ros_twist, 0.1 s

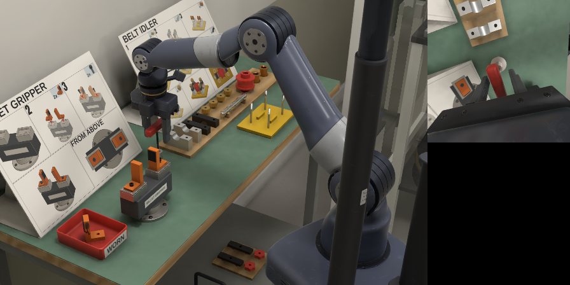R 579 200 1003, 2 -5 -100, -90 -44 0, 46. Base. Camera -770 936 1934, 70 -47 -53, -56 -83 1

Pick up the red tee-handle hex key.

twist: {linear: {x: -0.001, y: -0.004, z: -0.001}, angular: {x: -0.01, y: 0.00, z: 0.04}}
gripper: {position: 0.046}
cmd_vel: {linear: {x: 0.000, y: 0.000}, angular: {z: 0.00}}
